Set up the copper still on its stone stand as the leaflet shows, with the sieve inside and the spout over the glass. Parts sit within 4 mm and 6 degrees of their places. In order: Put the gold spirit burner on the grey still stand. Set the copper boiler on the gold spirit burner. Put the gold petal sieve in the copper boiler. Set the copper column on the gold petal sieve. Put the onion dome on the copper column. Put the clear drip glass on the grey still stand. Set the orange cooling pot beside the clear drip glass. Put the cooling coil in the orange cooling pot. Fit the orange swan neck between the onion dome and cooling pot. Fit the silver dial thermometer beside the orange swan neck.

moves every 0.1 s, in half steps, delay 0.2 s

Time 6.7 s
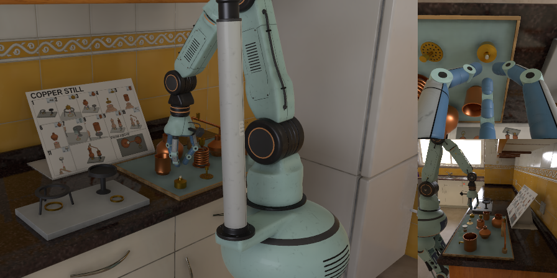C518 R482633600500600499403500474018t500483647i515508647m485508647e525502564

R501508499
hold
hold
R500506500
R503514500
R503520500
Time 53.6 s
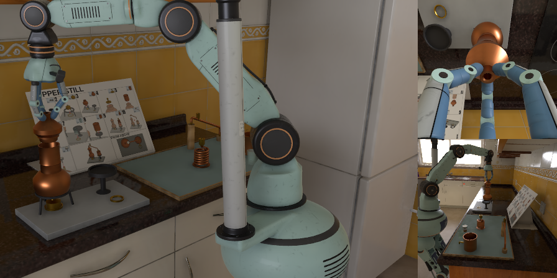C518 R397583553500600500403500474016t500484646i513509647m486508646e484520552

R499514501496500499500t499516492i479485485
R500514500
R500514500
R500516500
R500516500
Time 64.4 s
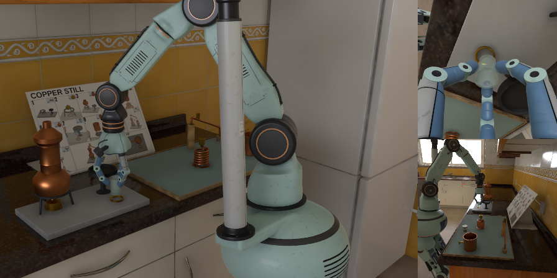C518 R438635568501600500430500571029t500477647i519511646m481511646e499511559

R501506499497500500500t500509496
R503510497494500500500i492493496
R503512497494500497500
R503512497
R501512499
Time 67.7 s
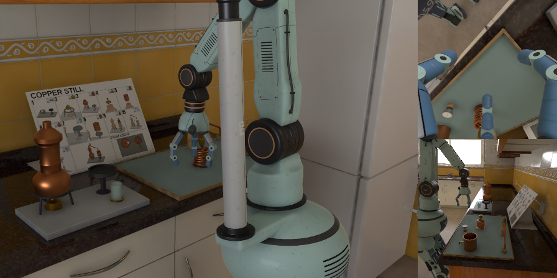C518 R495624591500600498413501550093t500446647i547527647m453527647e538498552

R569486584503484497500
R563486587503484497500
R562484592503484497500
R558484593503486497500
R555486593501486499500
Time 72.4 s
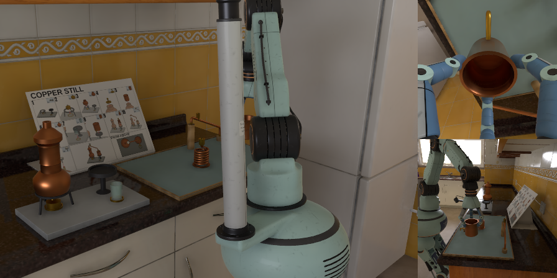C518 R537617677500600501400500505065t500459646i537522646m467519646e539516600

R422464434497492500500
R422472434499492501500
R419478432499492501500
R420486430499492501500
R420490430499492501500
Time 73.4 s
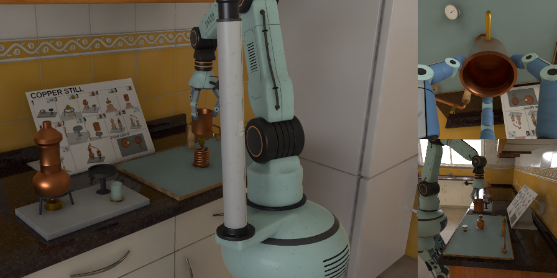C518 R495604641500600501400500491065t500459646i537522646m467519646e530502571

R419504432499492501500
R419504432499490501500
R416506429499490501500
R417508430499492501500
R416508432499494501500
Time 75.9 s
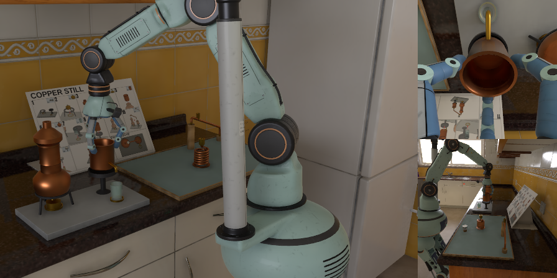C518 R426614581501600499403500476065t500459646i537522646m467520646e501511562

R500512500
R500510500
R500508500
hold
R500502500
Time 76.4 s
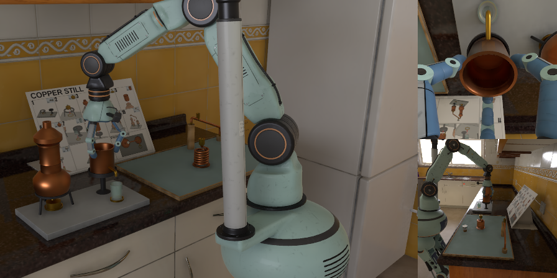C518 R426617581501600499403500476065t500459646i537522646m467520646e499512563

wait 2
Rt500509498i488493497m510495497
R500500500t500500499i500500501m501500500
R500498500t500498500i502501500m498501500
R500496500t500496500i503502500m497502500
R500488500t500490500i508504499m489506500
R500480500t500491500i508504500m489506500
R500474500i503501500m492504500
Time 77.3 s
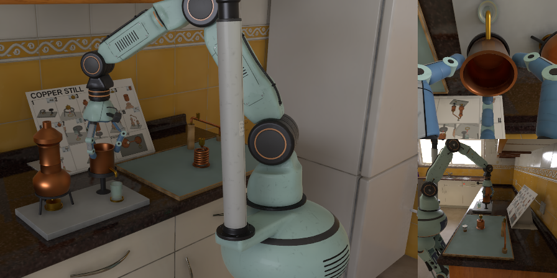C518 R426616581501600499403500476073t500456646i540524647m464521646e499512563

R500470500t500499500m497501500
R500480500
hold
hold
R512488511t500506500i495497500m505497500
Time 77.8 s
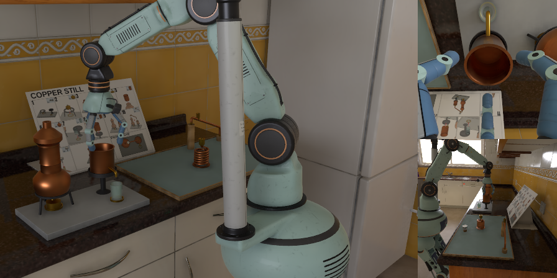C518 R426610581500600499403500476088t500448646i545526647m455526647e502510562

R528478523t500512500i490494500m510494500
R549484544t500512500i490494500m510494500
R567498560t500512500i490494500m510494500
R576506569t500511500i490494500m510494500
R578512571t500501500i498499500m502499500
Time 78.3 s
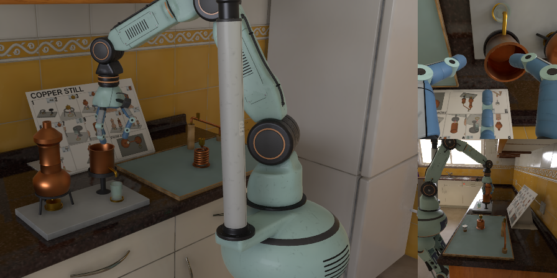C518 R433608588500600499403500476066t500460646i536521647m464521647e506508563

R577514570t500505499i493496498m507496498
R576514569t500504500i496498500m504497500
R577516570503500500500t500504500m504498500
R577514570i498499500m502499500
R578514571t500508498i489494497m510494497
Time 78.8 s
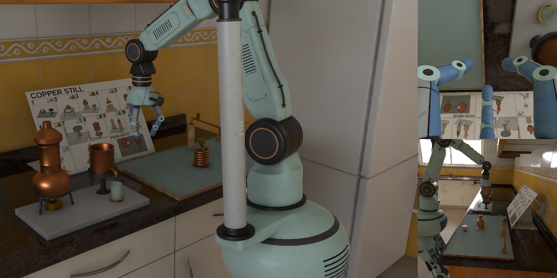C518 R454611607500600498403500476045t500470646i527515646m473515646e516505566

R576514571501498499500t500502500i496498499m504498499
R576516571t500507498i491495497m509495497
R577516570t500496502i505503502m495503502
R577516570t500496501m495503502
R577514570
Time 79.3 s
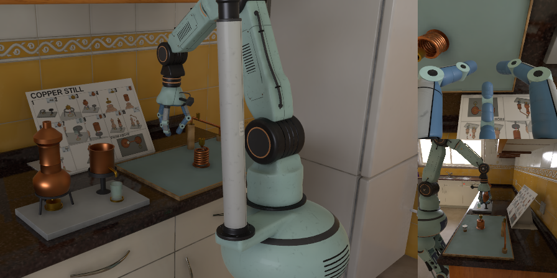C518 R475615627499600499403499475029t500476645i519511644m481511644e522504571

R574516570
R568520564
R554524551
R535524533
R516514515
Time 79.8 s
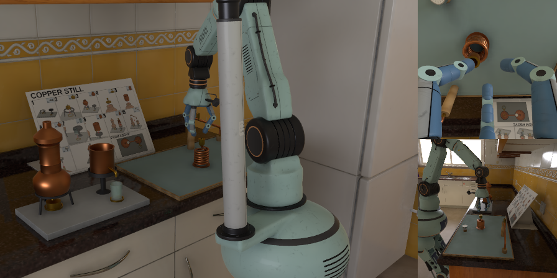C518 R495620645499600499403499475042t500471646i525515647m475514646e525507580

hold
R500500500
hold
R500502500t500504500i496497500m504498500
R499508499501500499500
R497518497t500504500i495497500m504498500
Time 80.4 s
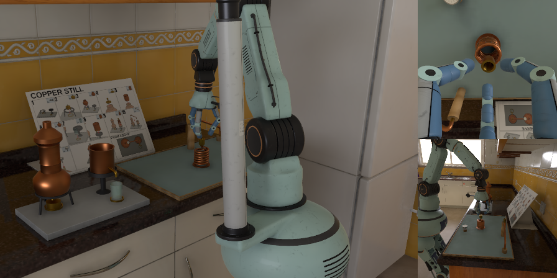C518 R498622648500600499403500475042t500471646i525515647m475514646e525508584

R499524499503500500500t500504500i495498500m504497500
R500526500t500504500i495498500m504497500
R500520500t500504500i495497500m504497500
R500514500t500504500i495497500m504498500
Rt500504500i495497500m504498500
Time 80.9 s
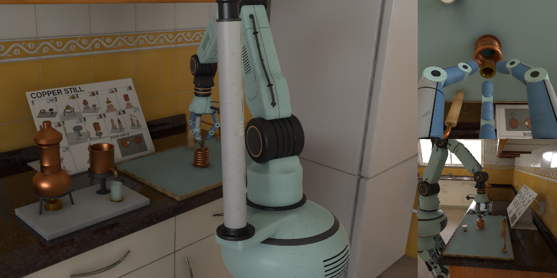C518 R498627648500600501403500475028t500477646i518511647m481511647e524509585

R500502500t500504500i500500499m504498500
Rt500499500i501500499m504498500
Rt500501500i497498499m501499500
Rt500506497i489493496m507496496
Rt500510495i486492493m511494493
Rt500511495i485491492m513493492
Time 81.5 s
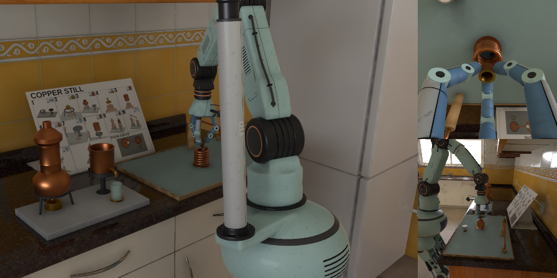C518 R498629648500600501403500475020t500481647i516509647m486508647e524510586

Rt500512495m513492492
Ri486490492
Ri485490491m513492492
R499496499t500513494i485489491m514492492
R493480493
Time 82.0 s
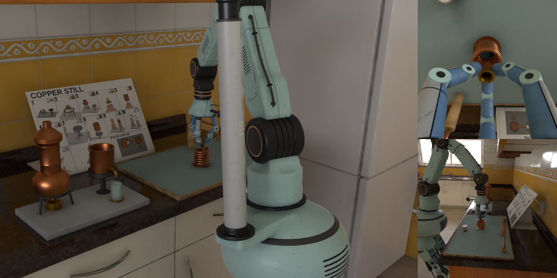C518 R498629648500600501403500475016t500482646i513509646m487507646e524510586

R483460484
R464448466
R445444448t500514493i484488490m515492491
R435446438t500516492i482487488m517491489
R432452436i482486488m518490489
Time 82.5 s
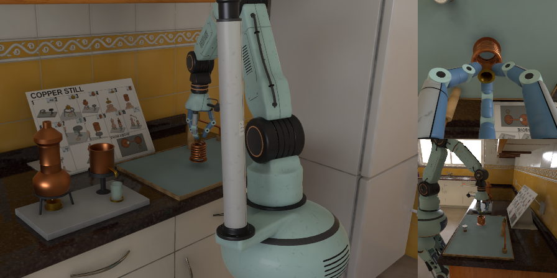C518 R494622644500600501403501475016t500482646i513509646m487507646e524507580

R429454436497500500500
R429456436
R429454436
R427454434
R429454436
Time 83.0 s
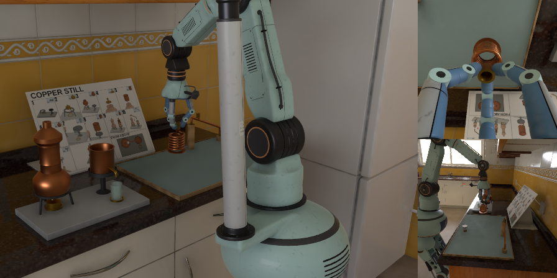C518 R475608627501600501403501475016t500482646i513508646m488507645e524503569

R429454436
R432456436
R429454433
R429456436t500517492i482485488m516490490
R429458436
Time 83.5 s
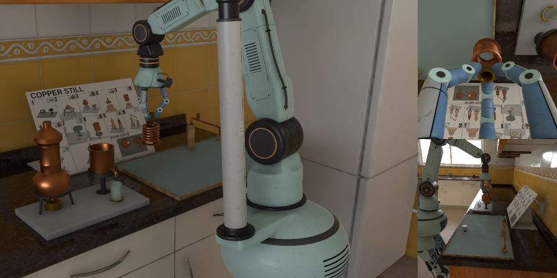C518 R456596609501600501403501475016t500482646i513508646m488507645e523502563

R427460434
R427466434
R427478434
R433494440
R454516459
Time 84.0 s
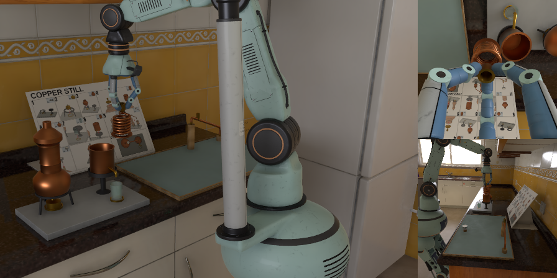C518 R436585591501600501403501475016t500482646i513508646m488507645e516504561

R477530478
R491520492
R499506499499500501500
R500500500
R500500500499500501500
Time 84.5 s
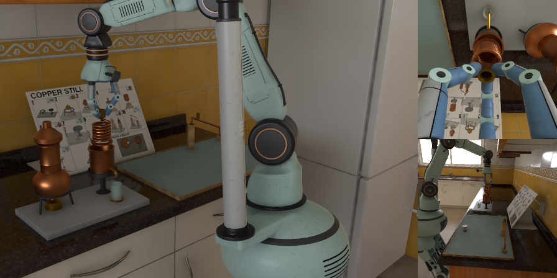C518 R426588581501600501403501475016t500482646i513508646m488507645e508507560

Rt500517491i483484487
R501500501
R499504504
R496508507497500500500
R496512507m515490491
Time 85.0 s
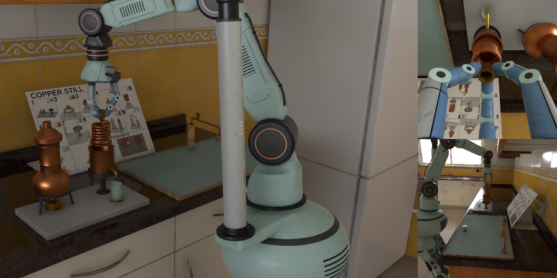C518 R426588581500600500403500475016t500482646i514507646m488507645e508506560

R499512504
R500518500
R500524500
R500532500
R499548501m513491492
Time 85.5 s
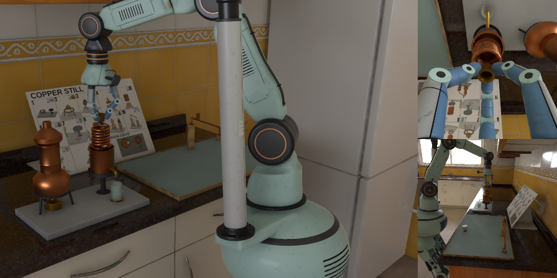C518 R425592582500600499403500475016t500482646i514507646m488507645e507507561

R497560503m508492495
R497562503t500517492i478489487m513492491
R500544500
R500528500i479488487m515491489
R500516500
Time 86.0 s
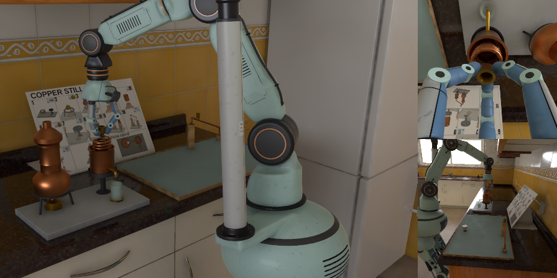C518 R425604582501600498403500475015t500481646i514508646m491505644e503509562

R500512500i481486488m516491489
R500508500
R500506500
hold
hold
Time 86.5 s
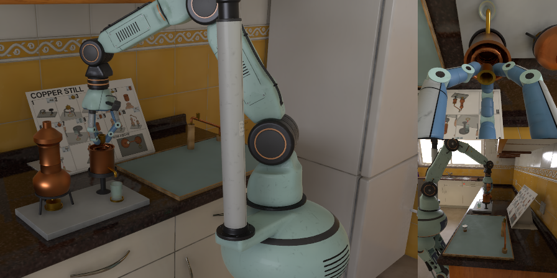C518 R425609582500600498403500475014t500481646i513509646m491505644e502510562

hold
Rt500513495i485488491m513493492
Rt500495503i502498501m496503503
Rt500467507i525512506m472516509
Rt500448503i546526504m452528507
Rt500452498i548529499m448530500
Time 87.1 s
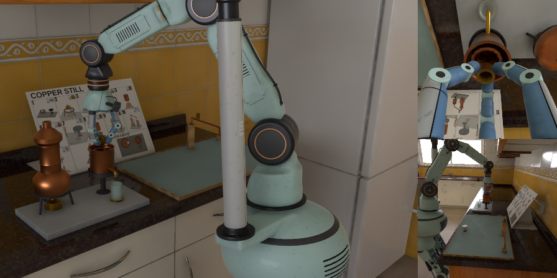C518 R425609582500600499403500475019t500477649i515508647m489506646e502510562

Ri531519496m465520495
Rt500485495i518511494m480511494
Rt500491496
Rm495503498
hold
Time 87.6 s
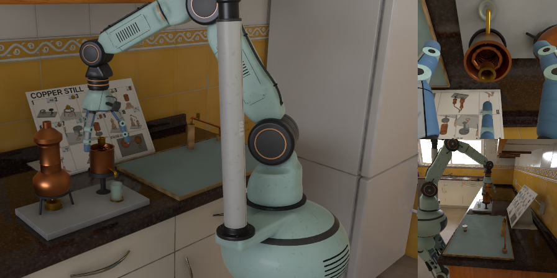C518 R425609582500600499403500475141t500421648i567539648m432539648e502510562

R501488501t500513500i490495499m509495499
R501464501500502500500t500515501i490494500
R507448513499504501500t500512500i490495500m509495499
R519450529497508503500t500507500i490494500m509495500
R536466553496512504500t500505500i490494500m510494500
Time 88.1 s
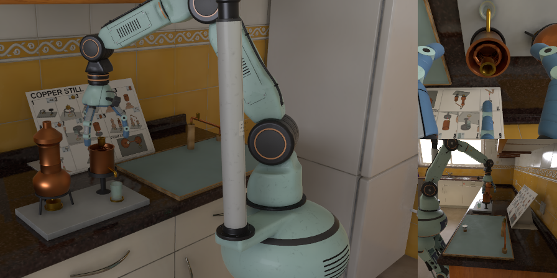C518 R425604582500600499403500476125t500430647i561535647m439536647e503509562

R547490575496516504500t500505500i490494500m510494500
R556506589495518506500t500505500i490494500m509494500
R559508592495520506500t500507500i490494500m510494500
R562508594495524506500t500508500i490494500m510494500
R562510594493526507500t500509500i490494495m510494497
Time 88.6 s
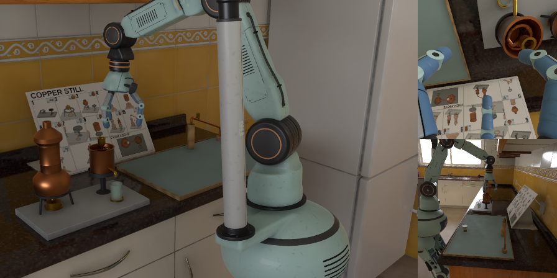C518 R436599600494600494401494490097t500439647i546527647m452527647e512506565

R559508592493524507500t500509500i490494491m510494493
R561508593492526506500t500508500i489494487m510494489
R559508592493528507500t500510496i496498494m509495489
R561510593492528509500t500512491i497498494m504498494
R561510593492528509500t500512489i498499498m503499497
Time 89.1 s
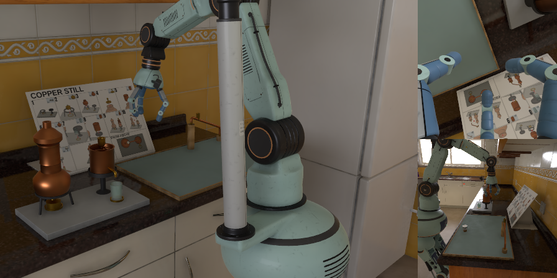C518 R453601626486598489402487515062t500453647i529517636m469517638e517506573

R561510593493530507500t500510492m502499498
R561508593493530507500t500507500i494496497m507496496
R561510593492528509500t500499500i499500499m500500499
R561510593492528509500t500500497
R561508593493526507500t500501497i499499499m501500500
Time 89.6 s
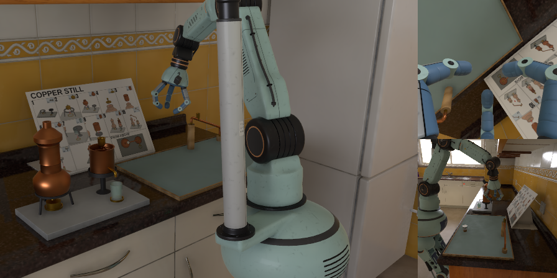C518 R469604652474596486411482542043t500469637i525514632m476514631e521511586

R562508594493526507500t500504498i494496497m507496497
R561510593493526507500t500501499i501501501m499501501
R559510592495524506500i503502502
R559510592495522506500t500499499
R559510589496518507500
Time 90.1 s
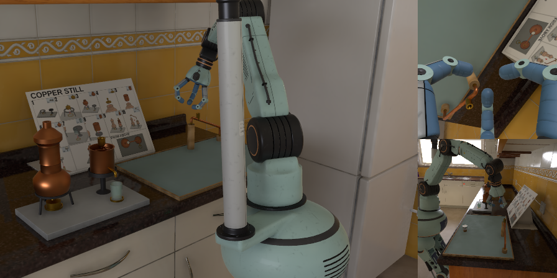C518 R485606677464592486426481564040t500470634i524514631m477514631e526520603

R561510590497516506500m499500500
R555520585497514503500
R543542568499508501500
R528556546
R512556522501502501500
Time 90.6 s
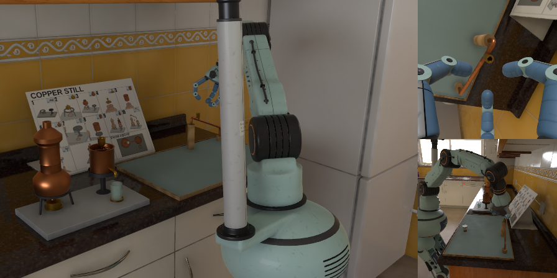C518 R500610701458590488437481575045t500469633i526515633m473515633e534538621

R504542507
hold
R500504500
hold
hold
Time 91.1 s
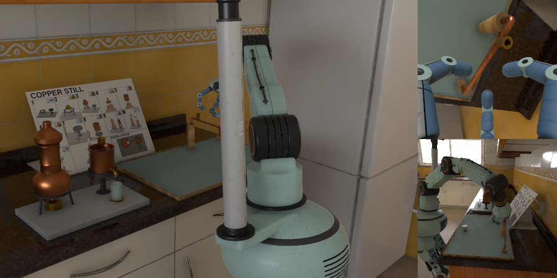C518 R503621706457590489438480576046t500469633i526515633m473515633e536547628

R494514500t500503500i496497500m504498500
R489528500497498500500
R484536499t500505500i496497500m504498500
R482536499500500500500t500502499i499499499m501499499
R484528496t500505498i495497497m505497497
R490518496t500501499i497499499m502499499
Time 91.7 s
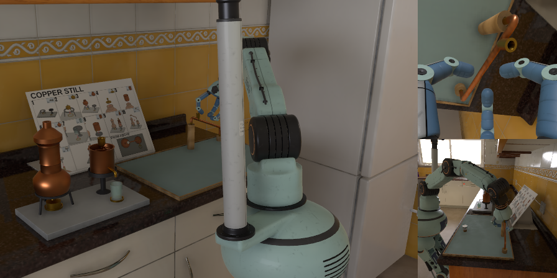C518 R501626706458590487437481576038t500473633i523513633m477514633e535550629

R496510499t500504498i493496497m507496497
Rt500500502i501501502m500500502
Rt500502500i498499500m502499500
Rt500499501i503502502m497502502
Rt500504500i497498501m503498501
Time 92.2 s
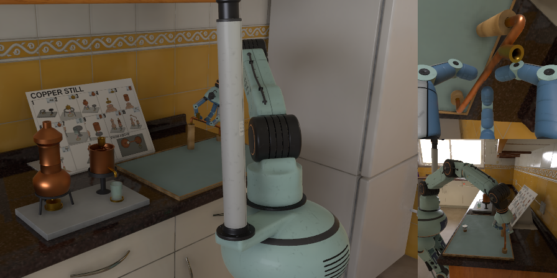C518 R498630705458590488438481576028t500477632i518510631m481511631e533551629

Rt500504501
Rt500505501i496498501
Rt500504500i496498500m504498500
Rt500504500i496498500m504498500
Rt500504500i495497500m504498500
Rt500504500i496497500m504498500
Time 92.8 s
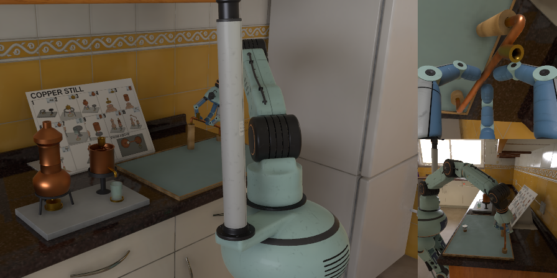C518 R498630705458590488438481576019t500482633i515509633m484509632e534551629

Rt500499500i495497500m504498500
Ri495497499m504497500
Ri495497499m504497500
Ri495497499m504497500
Ri496497500m504497500
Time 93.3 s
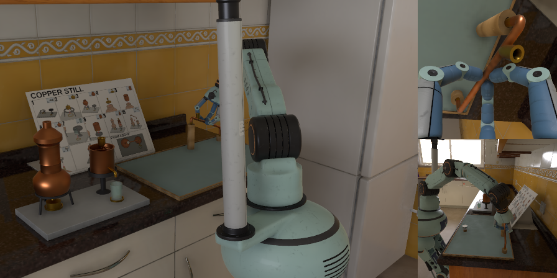C518 R498630705458590488438481576010t500484633i509506633m490506633e534551629

Rt500501499i499499499m501499499
Rt500504498i497497496m504498496
Rt500507496i493495493m507496493
Rt500508496i491494493m509495493
Ri491494493
hold
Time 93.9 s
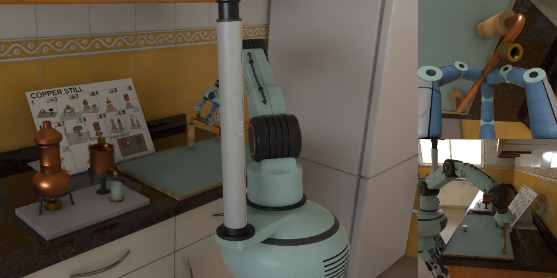C518 R498630705458590488438481576006t500484632i506504633m493504633e534551629

hold
hold
R500488500
R500474500
R500464500
R498460496
